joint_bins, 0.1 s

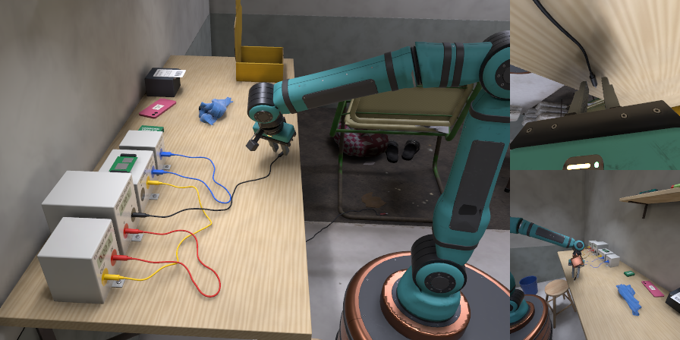R joints -1 -5 116 -29 79 115, 559 -102 24, -13 -48 -87, 96 -27 0, 25. Camera 352 983 675, 21 -81 -55, -96 -26 1

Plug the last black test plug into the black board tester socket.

128 129 128 128 129 128 58
